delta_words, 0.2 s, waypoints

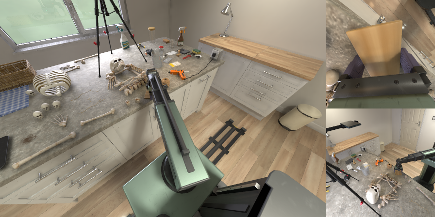R -77 590 658, 0 100 0, -6 0 -100, 89. Base. Camera 1516, 0 76 65, 100 0 0

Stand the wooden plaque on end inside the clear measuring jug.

R right 5 near 7 cw 12 close 6
